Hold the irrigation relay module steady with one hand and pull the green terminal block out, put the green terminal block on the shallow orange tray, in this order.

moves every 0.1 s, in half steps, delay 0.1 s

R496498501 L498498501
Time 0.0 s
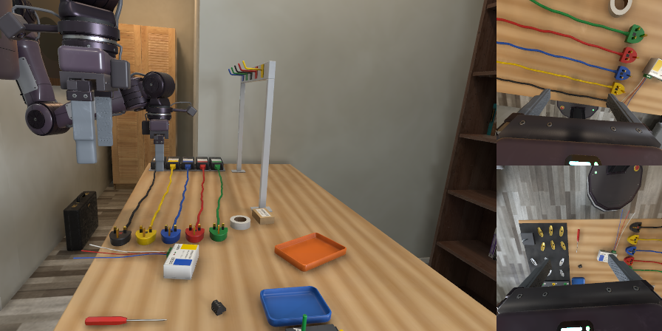C514 R451526352500600500473500596110e398425311 L442556456500600500527500404110e357528471

hold
R497498499
R499496492
R499494487501500497500
R500494483503498497500
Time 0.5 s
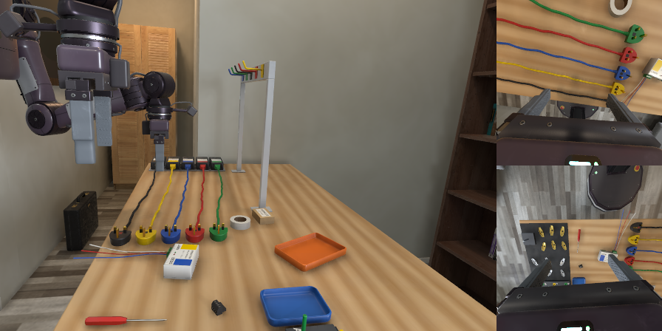C514 R452526350500600500473500596110e397425310 L443556456500600500527500404110e357528471

R500494478503498497500e486504491
R501494476503498497500e483502490
R500496474503496497500
R500498472505494496500
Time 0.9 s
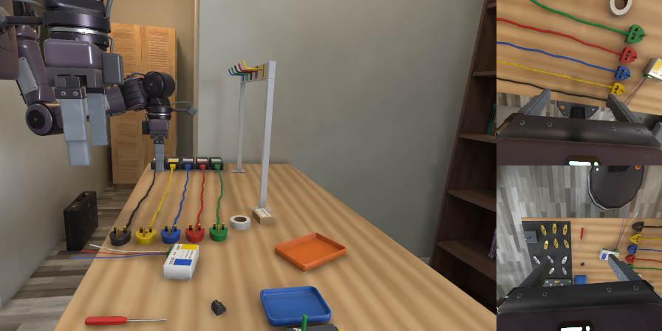C514 R452525345502600503471498596110e393426307 L442556456500600500527500404110e357528471

R498500473507494495500
R497502475507492495500
R496504478507490497500e480526482
R496508484509490496500e482536481
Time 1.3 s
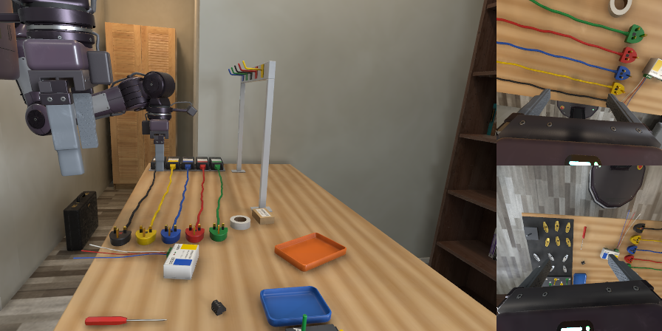C514 R453525339505599509466494594110e387430303 L442556456500600500527500404110e357528471

R496514491509488496500e484538481
R494516496509484496500e486544482
R495518504511480496500e490546485
R497520514510478494500e496546489 L496500501
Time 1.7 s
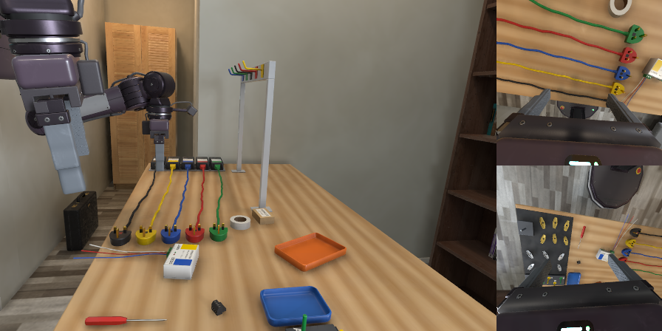C514 R453529337507598518455487588110e382438298 L443556456500600500527500404110e357528471

R498520522510476494500e501548491
R500520528510472494500e509554494
R504520533510470494500e513554495
R496498501500500500500e502506499
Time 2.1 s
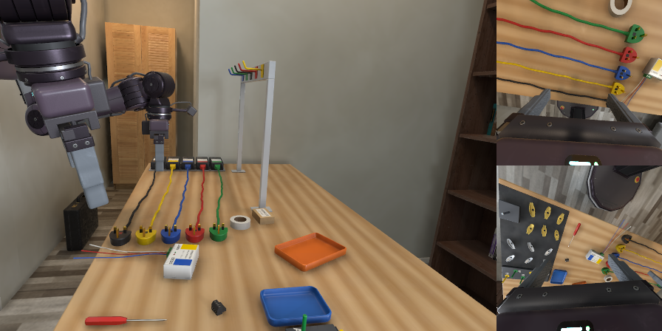C514 R453534342507596527437483576110e381448296 L442556456500600500527500404110e357528471

Re496484500
hold
hold
hold
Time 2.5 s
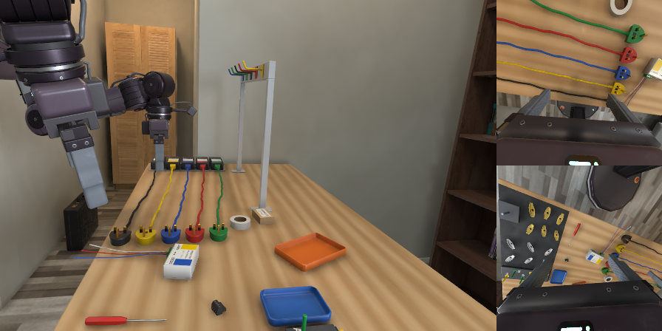C514 R453533342507596526440483578110e381448296 L442556456500600500527500404110e357528471

R499500503500498500496 L499498498500500500460
R503502514497484497500 L500496489500502496460
R507502523494470496500 L503496480499504492460
R508502527494464496500 L506496476499504492500
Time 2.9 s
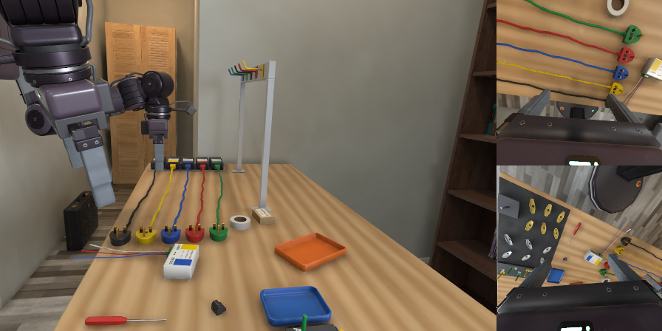C514 R454534343506597525433485573110e383450296 L443555454502600500526500403110e357528471

R509504529493464494500 L507496474500504489460
R508504525496468495500 L505496474500504489460
R504502522497472497500 L502496478499502492460
R504502522497472497500e529518512 L502496478500502494463
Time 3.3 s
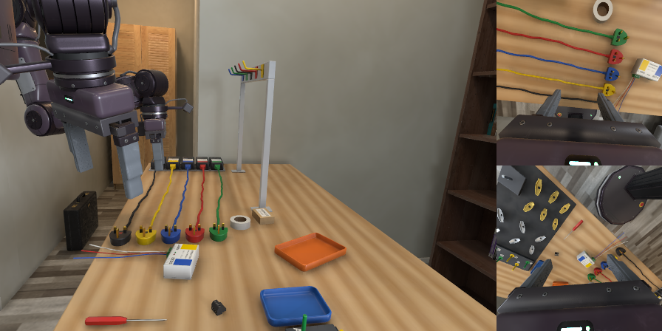C514 R456535349502597523416490553106e389462298 L445555448509600500523498403070e356529471

R507502523496470495500e531502513 L503496475501504491500
R508500525496468495500e534498515 L506494476501504491500
R506504526495466498500e537496518 L505494474501504491500
R510504526497464497500e538494519 L506494472500504489500
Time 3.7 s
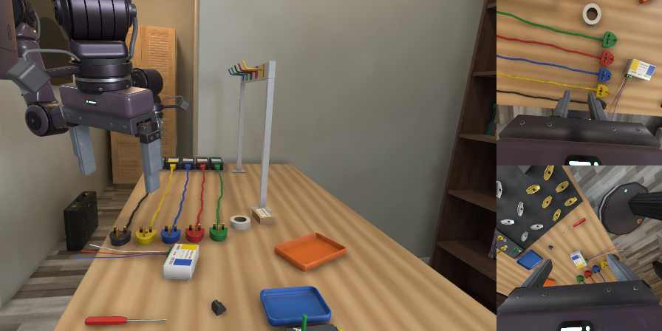C514 R458536354500598520406493532106e395464301 L446554443515599500520497402033e356529471

R511502528497464497500e536492520 L506494472500504489500
R507502527497464497500e537496522 L505494470500504489500
R508502527497464497500e535496523 L505494470500504489500
R509504529497462497500e538494526 L506494472500504489500
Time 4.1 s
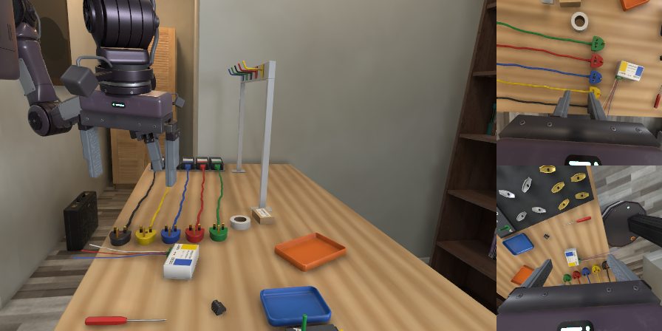C514 R461537359496598517400496504106e403462305 L448553436523597500517496401033e357528473

R509504529499462496500e536494525 L506494472500504489500
R509504529499464498500e532496526 L505494470500506489500
R509502529497464499500e533494530 L505494470500506489500
R507504529497462499500e539486532 L506494472502504488500
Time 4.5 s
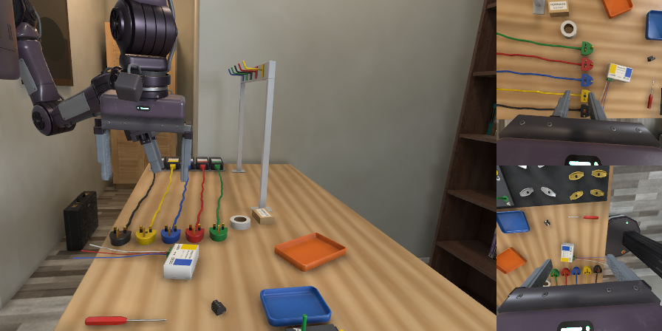C514 R464538366493599514403497475106e410461311 L450552429531595500512496401033e359528474

R509504529499462498500e533478530 L504496473502504488500
R509502529499464498500e532476531 L504494473500504489500
R508502527499464498500e530472533 L505492470500504489500
R508502527500462500500e532472537 L505492470501504491500
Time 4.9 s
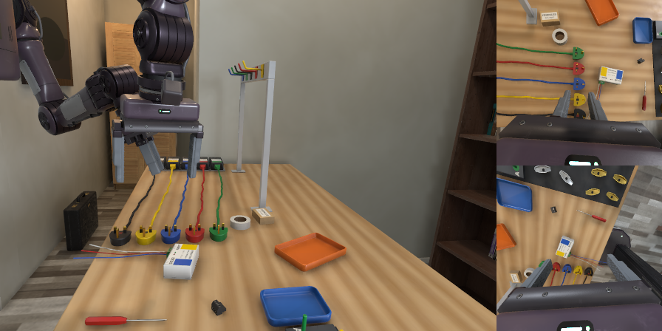C514 R467539372490599511415497448106e417456317 L451551422539592500509496401033e362527476

R509504529500464500500e531474541 L505494470501504491500
R509504529500464500500e528470543 L505494470502504488500
R508502527500462500500e526476543 L506492472502504488500
R508500527501462502500 L506492472502504488500
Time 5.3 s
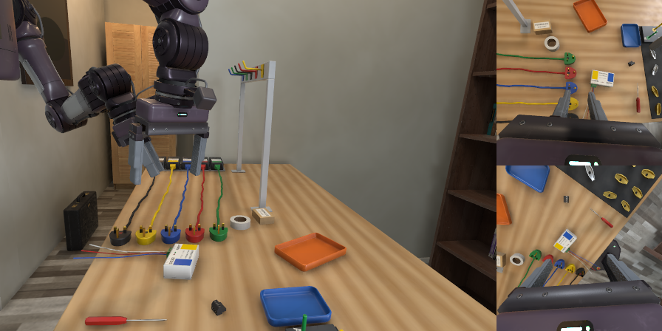C514 R469541377487599508433497426106e424450325 L453550415546589500506497400033e366525478

R509502529503464501500 L505492470502504488500
R508504527503464501500 L503494471500504489500
R508504527501462502500 L505492470500504489500
R507504529501462502500 L505492470503504490500
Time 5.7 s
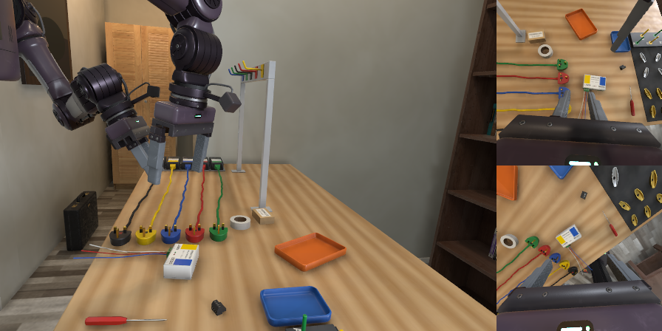C514 R472542383484599505458498409106e429448334 L455549408553585500503498400033e371523479

R507504529503464501500 L504494473503504490500
R509504529503464503500 L504494473501504491500
R508502527503464503500 L503494475501504491500
R508502527503466503500 L501494480501502491500
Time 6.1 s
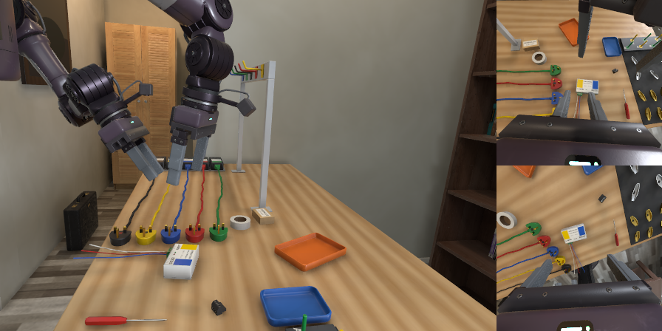C514 R475543390480598502486499401106e433448344 L457548402559581499500499400033e376520478

R505500517503478501500 L500494489
hold
hold
R496498500500500500500
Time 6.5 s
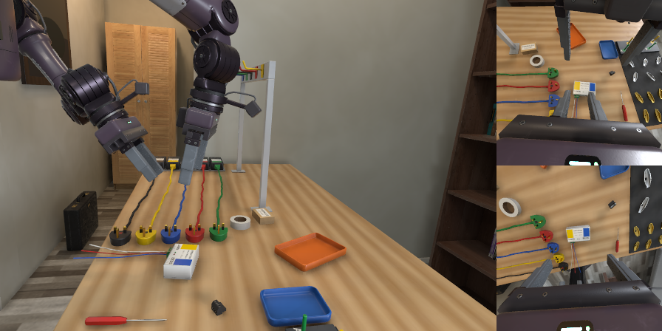C514 R476543392479598500499500400106e435448350 L457547400561579499500500400033e378518477

hold
hold
L499500503502500499500
R494498502
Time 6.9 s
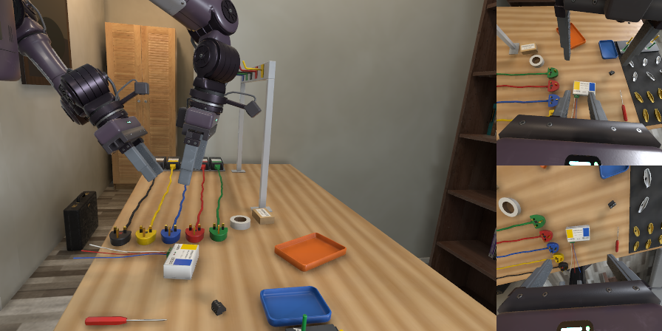C514 R476544392479598500499500400106e435448350 L457547399561579499499500400033e378518477

R493496503
hold
hold
hold
R496500501 L496500501
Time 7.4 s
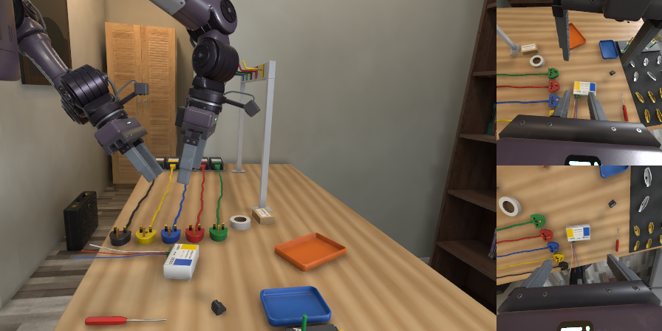C514 R475543393479598500499500400106e434447350 L457547399562579500499500400033e378518477

R496510501 L496508501
R496522501e504522509 L497520503e497520499
R498534501e502536510 L499534503e499538498
R498544501e503546507 L498544501e499546498
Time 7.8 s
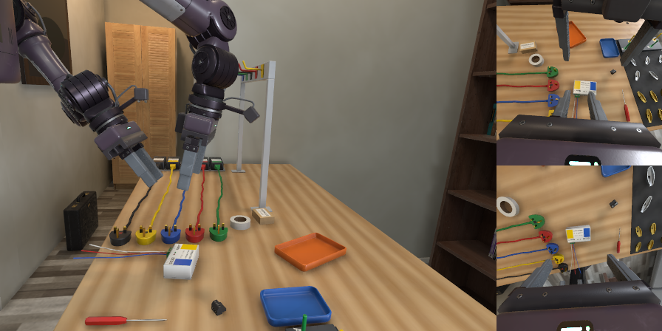C514 R475547393479598500499500400106e435449350 L457551400562579500499500400033e378519477

R498550501e503552507 L498550501e497544499
R496546501e503548507 L496546501e497542499
R496538501e503542507 L496538501e499540498
R496536501e502542506 L496536501e499540498
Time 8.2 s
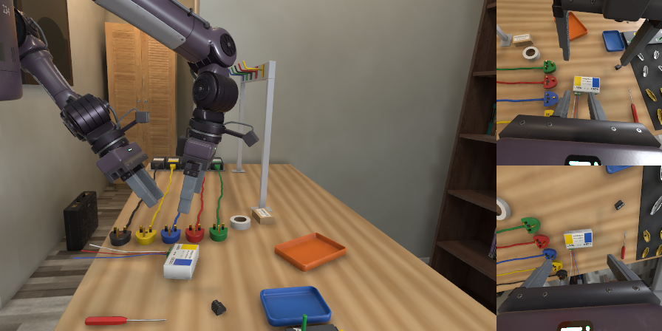C514 R476558393479598500499500400106e435460351 L457562399562579500499500400033e378529477

R496536500e502542506 L498536501e499540498
R496540500e502544506 L498540501e499542498
R496540501e503546507 L498542501e499542498
R496540501e503544507 L499540503e499542498
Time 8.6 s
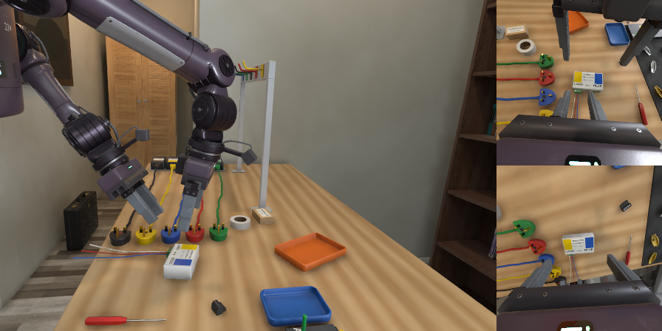C514 R475567393479598500499500400106e435469350 L457571399562579500499500400033e378538477

R498538501e503542507 L499536503e499542498
R496536501e502544506 L496536501e499542496
R496532501e502540506 L496532501e499542496
R496522501e500532506 L498522501e500536496
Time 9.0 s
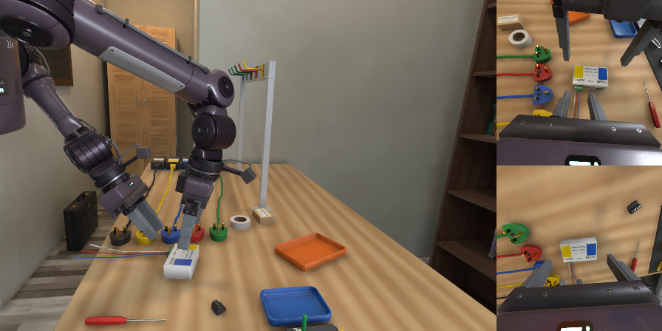C514 R475576393479598500499500400106e435478350 L457580400562579500499501400033e378548477

R498508501 L498508501
hold
hold
hold
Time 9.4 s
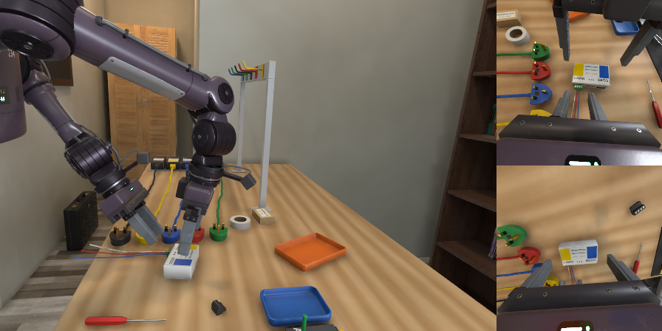C514 R476578393479598500499500400106e435482350 L457582399562579500499500400033e378552477

hold
R494518502 L503518503
R493538505 L510536503
R493548503 L512538504
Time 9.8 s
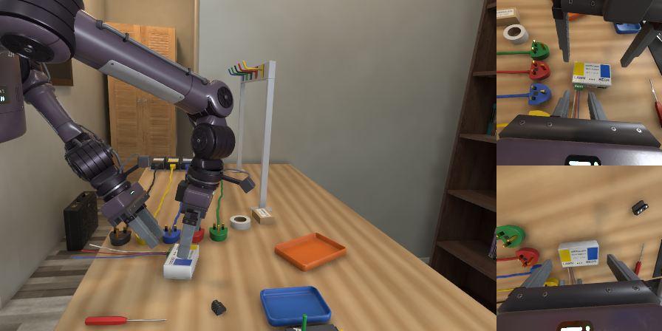C514 R475581393479598500499500400106e435483351 L458585400562579500499501400033e378552477

R494546502 L512528502
R494538500 L509522501
R494528500499500498460 L507518501
R496514500499500498460 L507510501
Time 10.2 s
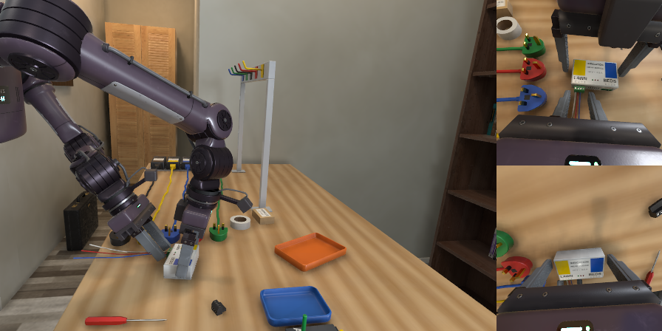C514 R474591393479598500499500400106e436488352 L461591400562579500499500400033e378552476

R496502501500500500460 L507502501
L507498501
R498498501 L505496502
R498498501500500500460
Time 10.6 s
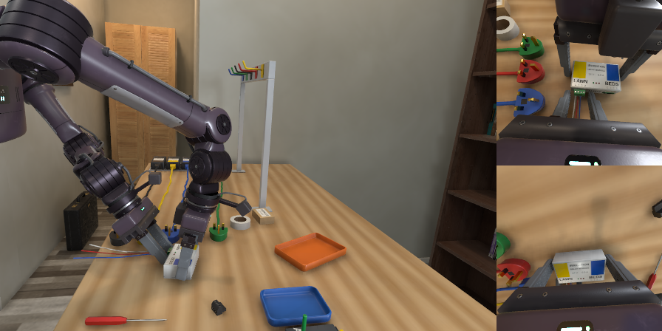C514 R474592393479598500499500400092e436489352 L463592400562579500499501400033e378552475

R496498501500500500490 L498498501
R496498501500500500490
R496498501500500500490 L498498501500500500467
hold
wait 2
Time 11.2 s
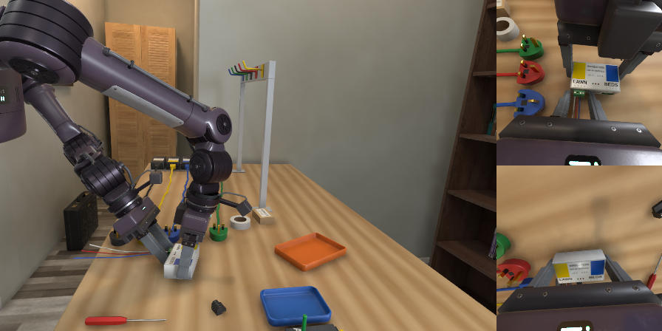C514 R474592393479598500499500400089e436489352 L463592400561579500499501400031e378552475

R496498501
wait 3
R498498501499500498500 L496500500
L492500501
R501496502500502496500 L489500500499502503500
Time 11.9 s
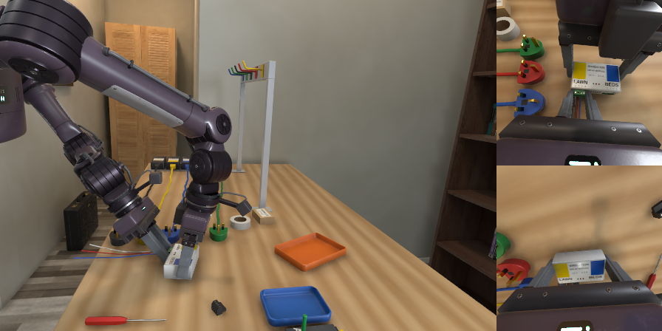C514 R474592393479598500499500400089e436489352 L463592400562579500500501400021e378552475

R504496500 L487502501500502504500
L485502500
R508496499500502496500 L482502498501500504500
R511496500500504494500 L480502499
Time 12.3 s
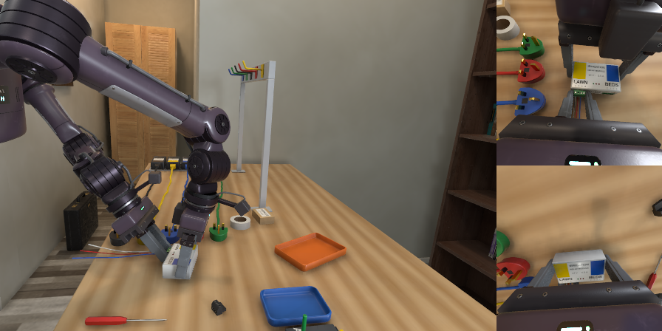C514 R473592393479598500500500400089e436489352 L462592400561579500499500400021e378552475

L477502501
L474500500500502504500
L472500500
L486498503
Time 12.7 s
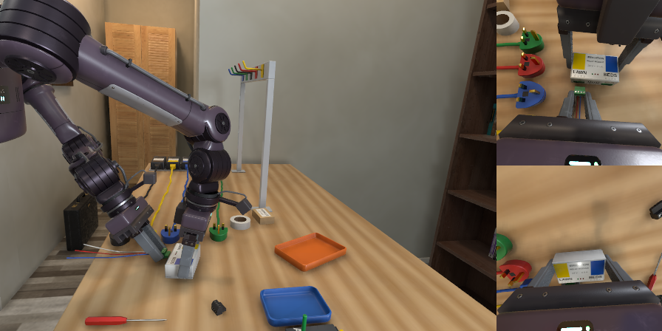C514 R475592393482598500498500400089e436489351 L459592399559580500499501400019e377553475

hold
hold
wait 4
L497496503
hold
